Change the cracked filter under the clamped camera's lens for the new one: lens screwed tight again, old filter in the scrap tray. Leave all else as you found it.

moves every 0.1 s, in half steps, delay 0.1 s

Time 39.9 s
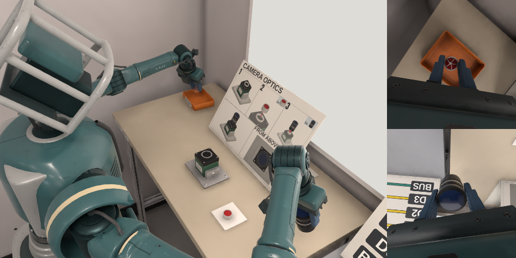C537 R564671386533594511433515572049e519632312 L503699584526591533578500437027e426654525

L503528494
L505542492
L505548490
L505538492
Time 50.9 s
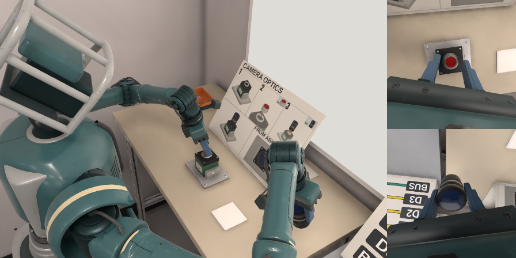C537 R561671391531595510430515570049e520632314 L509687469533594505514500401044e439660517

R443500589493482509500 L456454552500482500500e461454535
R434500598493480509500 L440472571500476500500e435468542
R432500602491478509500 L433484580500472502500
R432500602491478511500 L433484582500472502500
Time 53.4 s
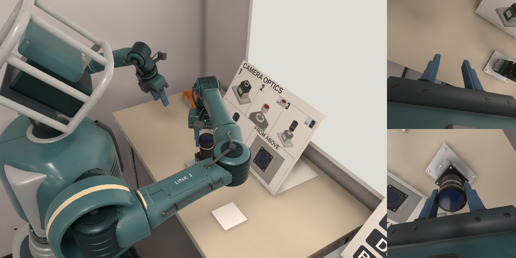C537 R509683470500600501401500512049e519634395 L470671516524595520565500424044e390644531

R500508500500532500500
R500504498500552500500
R500504498500570500500
R500504498500590502500
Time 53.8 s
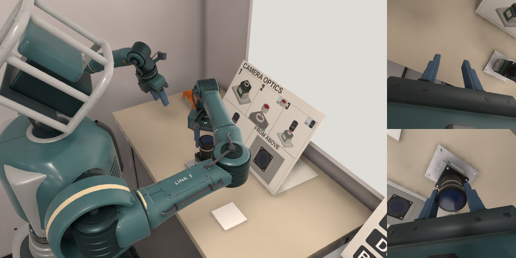C537 R508685470500600502406500535049e519635395 L470671516524595520565500424044e390644531

R502504498500608502500
R502504498500616502500
R502506498500620502500
R502506498500618502500
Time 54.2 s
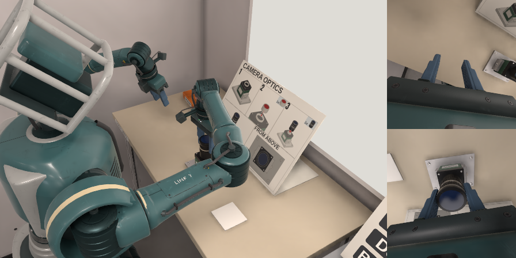C537 R508685470501600501454499589049e519635395 L470671516524595520565500424044e390644531

R502506498502618502500
R502506498502620500500
R502506498502618500500
R502506496502618500500
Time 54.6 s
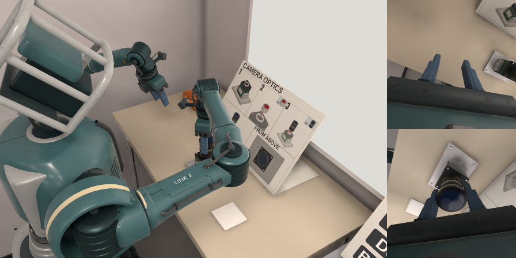C537 R508685470500600501539499592049e518635396 L470671516524595520565500424044e390644531

R502504496500618500500
R502504496500620500500
R502504496500618500500
R502504496500616500500
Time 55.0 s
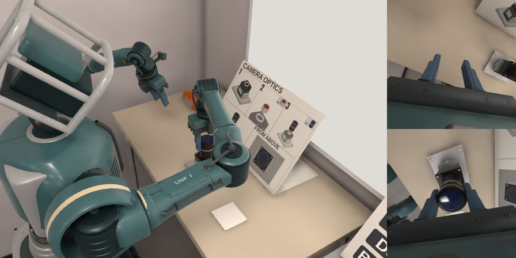C537 R508685471500600502595500530049e519635395 L470671516524595520565500424044e390644531

R502504496498618500500
R502504496498618500500
R502504496500618500500
R500504496500618500500e502496496
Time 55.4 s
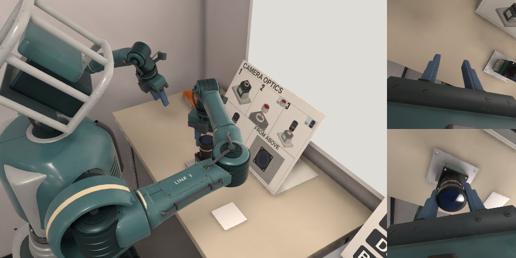C537 R509685470500600502584500447049e519635396 L470671516524595520565500424044e390644531

R500504496500620502500
R500504496500618502500
R500504496500616502500
R500504498500618502500
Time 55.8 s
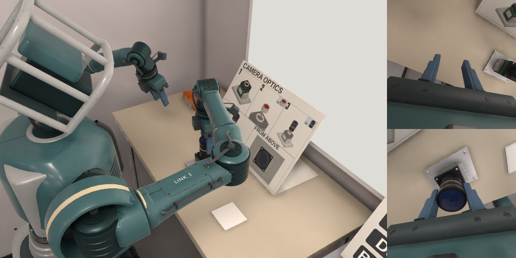C537 R509685470501600501514501401049e518634396 L470671516524595520565500424044e390644531

R500502498500618500500
R500502498500620500500
R500502498500612500500
R500502498500570500500
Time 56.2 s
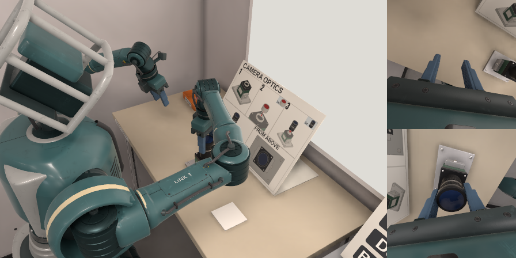C537 R509685470500600501434501425049e518634395 L470671516524595520565500424044e390644531

hold
R502502500500504500500
hold
hold
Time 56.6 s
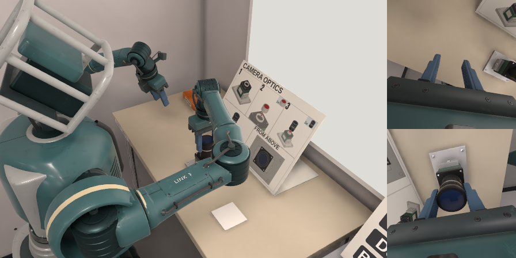C537 R509685470500600501414500449049e518634395 L470671516524595520565500424044e390644531

R500500500
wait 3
R500500500500452500510
R502502500500404500508
R500504500500386500500
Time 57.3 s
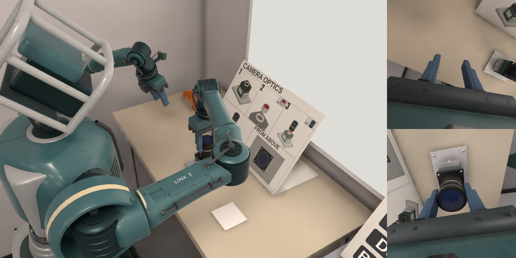C537 R509685470500600501421501438053e518634395 L470671516524595520565500424044e390644531

R500502500500384500500
R500500500500384500500
R500498500500384500500
R500498500500384500500
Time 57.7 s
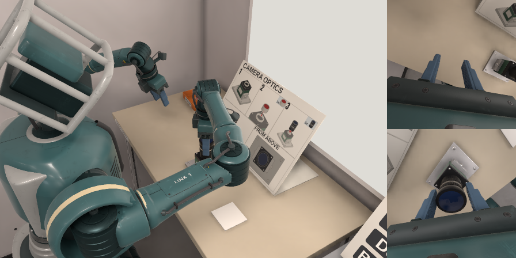C537 R509685470500600501495501400057e519634395 L470671516524595520565500424044e390644531

R500500500502382500500
R500500500502382500500
R500500500500384498500
R500500500500386498500
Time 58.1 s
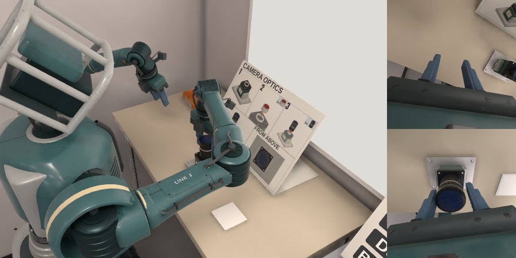C537 R509685470500600502574501432057e519634395 L470671516524595520565500424044e390644531

R498500500500384500500
R500500500500382500500
R500500500500384500500
R500500500500384500500
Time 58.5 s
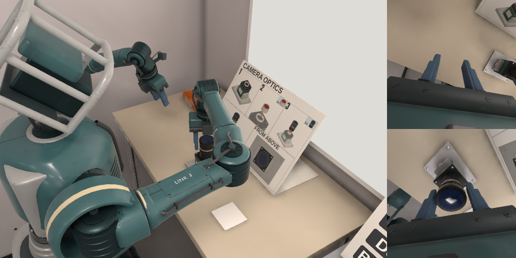C537 R509685470500600502599499512057e519634395 L470671516524595520565500424044e390644531

R500500500500384500500
R500500500500384500500
R500500500500386498500
R500500500500386498500
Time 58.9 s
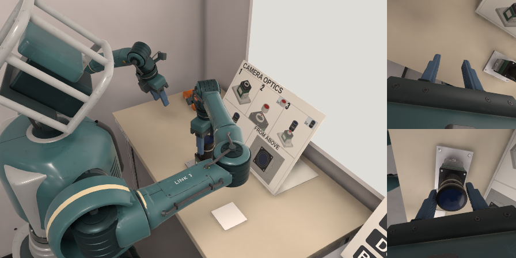C537 R509685470500600502555499583057e519634395 L470671516524595520565500424044e390644531

R500500500498382500500
R500500500498384500500
R500500500500386500500
R500498500500382500500
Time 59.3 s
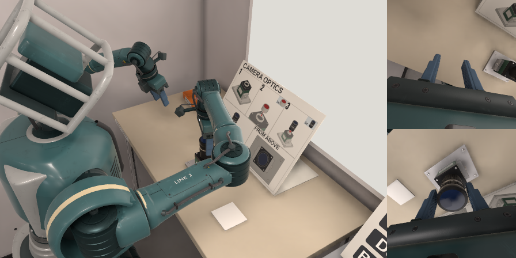C537 R509685470500600501474499596057e519634395 L470671516524595520565500424044e390644531

R500498500500384500500
R500500502500386500500
R500500500500392500500
R500500500500432500500
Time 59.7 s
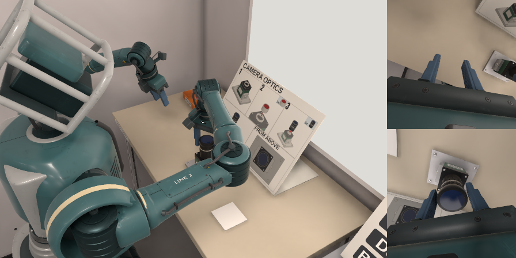C537 R509685470500600501409499542057e519634395 L470671516524595520565500424044e390644531

R500500500500474500500
hold
hold
R500500500500518500482
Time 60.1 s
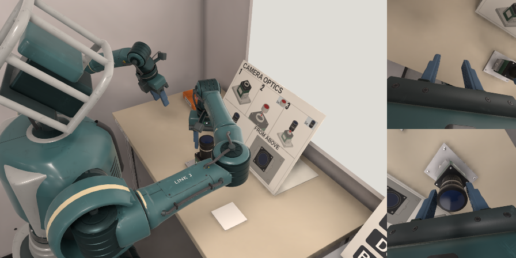C537 R509685470500600501401499513057e519634395 L470671516524595520565500424044e390644531

R500500500500540500500
R500500500500572500500
R502500500500598500500
R502500500500610500500
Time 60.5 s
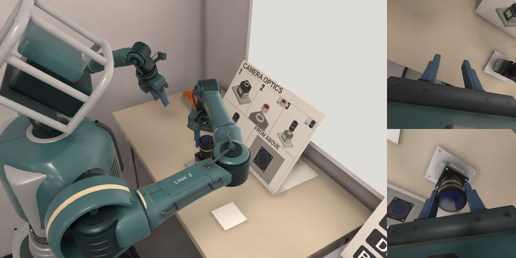C537 R508685470499600501409499541049e519634395 L470671516524595520565500424044e390644531

R502500500500614500500
R502500500500614500500
R502500500500614500500
R502500498500612500500
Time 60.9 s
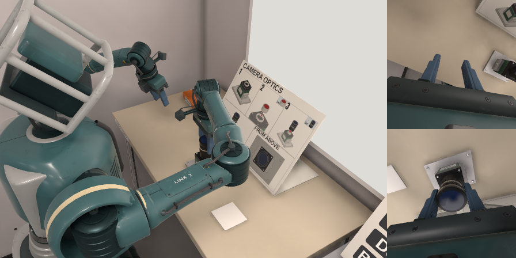C537 R508685470500600502469498595049e519634395 L470671516524595520565500424044e390644531

R502500498500614500500
R502500498500612500500
R502500498500616500500
R502500498500614500500
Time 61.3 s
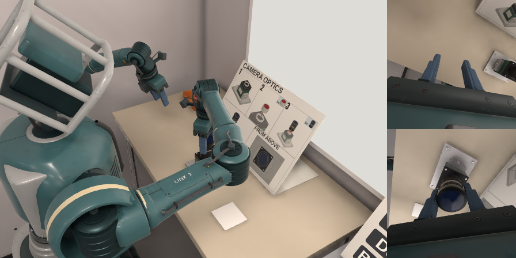C537 R508685470500600502549499587049e519634395 L470671516524595520565500424044e390644531

R502500498500614500500
R502500496500612500500
R502500496500612500500
R502500496500612500500
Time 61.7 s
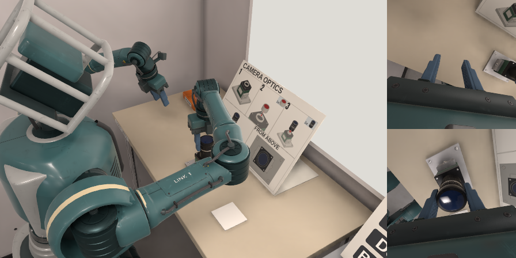C537 R508685471500600501598499520049e518634396 L470671516524595520565500424044e390644531

R502500496500616500500e502506496
R500500496500614500500
R500500496500614502500
R500500496500614502500
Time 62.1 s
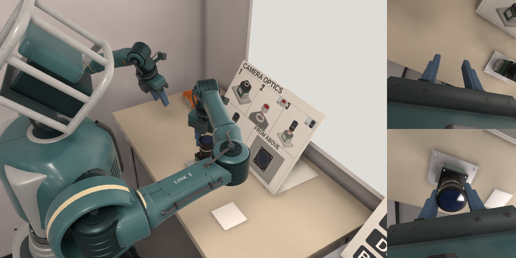C537 R509685470501600501581500441049e518634396 L470671516524595520565500424044e390645531

R500500496500612502500
R500500498500612502500
R500500498502614502500
R500500498502614500500
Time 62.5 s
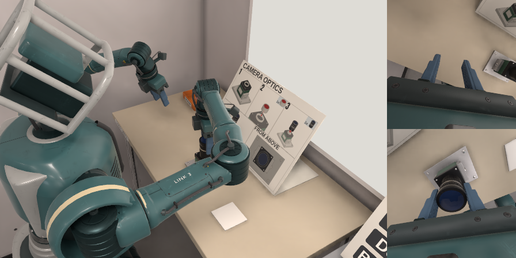C537 R509685470500600501510501401049e518634396 L470671516524595520565500424044e390644531

R500500498502614500500
R500500498502612500500
R500500500502606500500
R500500500502568500500
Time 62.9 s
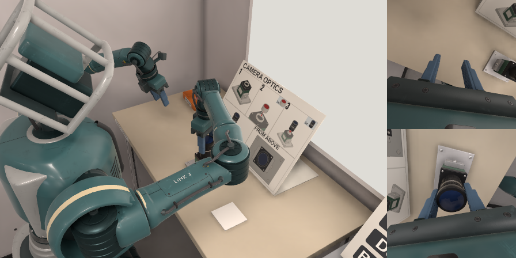C537 R509685470500600500433500426049e518634396 L470671516524595520565500424044e390644531

R500500500502526500500
hold
hold
R500500500500452498510
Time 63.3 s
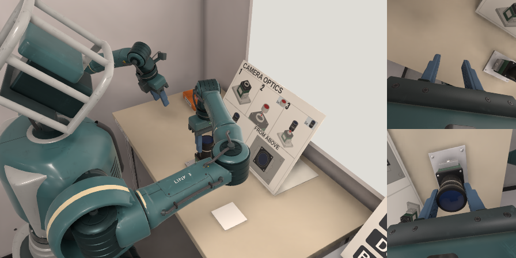C537 R509685470499600501413500450049e519634395 L470671516524595520565500424044e390644531

R500500500500402498508
R500500500502384500500
R500500500502384500500
R500500500500384498500
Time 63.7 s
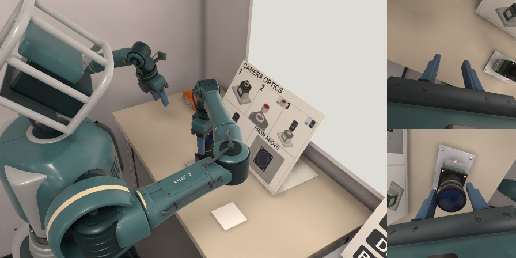C537 R509685470500600501454501411057e519634395 L470671516524595520565500424044e390644531

R500500500500384498500
R500500500500386500500
R500500500500384500500
R500500500500382500500
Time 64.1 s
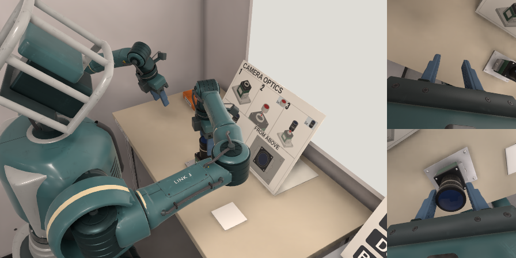C537 R509685470500600501537501407057e519634395 L470671516524595520565500424044e390644531

R500500500500382500500
R500502500500386500500
R500500500500386498500
R500500500500384498500
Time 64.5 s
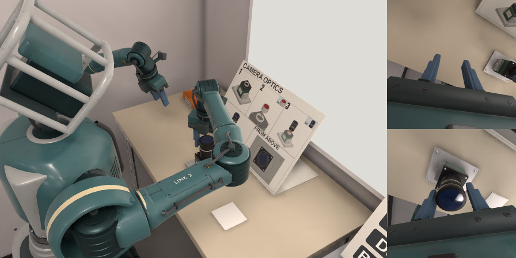C537 R509685470500600501595500469057e519634395 L470671516524595520565500424044e390644531

R500500500500384500500
R500500500500384500500
R500500500500384500500
R500500500500384500500
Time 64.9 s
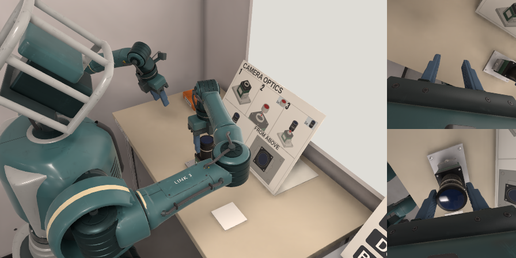C537 R509685470500600502586499551057e519634395 L470671516524595520565500424044e390644531

R500500500500384500500
R500500500500384500500
R500500500500384500500
R500500500500384498500
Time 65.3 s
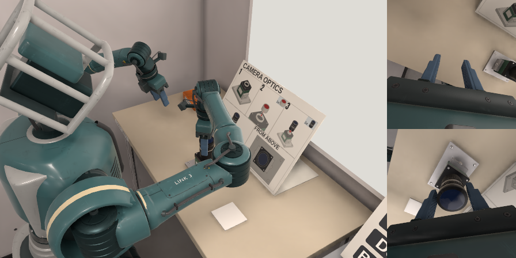C537 R509685470500600502516498599057e519634395 L470671516524595520565500424044e390644531

R500500500500384498500
R500500500500384500500
R500500500498384500500
R500500500500384500500
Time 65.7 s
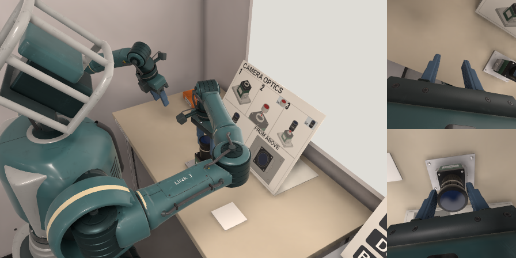C537 R509685470500600502435499576057e519635395 L470671516524595520565500424044e390644531

R500500500500390500500
R500500500500432500500
R500500500500476498500
hold
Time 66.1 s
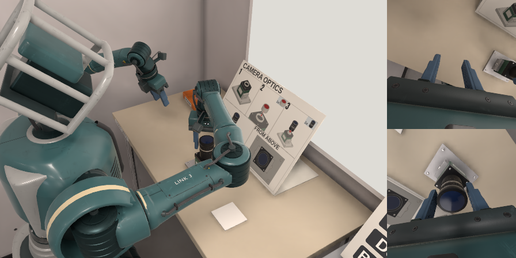C537 R509686470499600501401499514057e519635395 L470671516524595520565500424044e390644531

hold
R500500500500518500481
R500500500500540500500
R500500500500572502500
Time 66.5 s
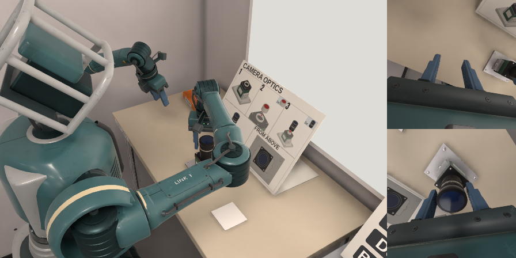C537 R509686470500600501402500517053e519635395 L470671516524595520565500424044e390644531

R500500502500598502500
R502500502500612500500
R502500500502614500500
R502500500502612500500
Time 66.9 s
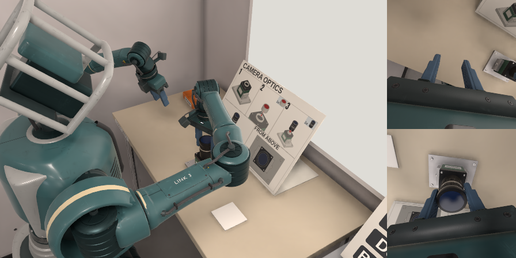C537 R508686470500600501433499574049e519634395 L470671516524595520565500424044e390644531

R504500500500614500500
R504500500502616502500
R504500500502614500500
R504500498502614500500
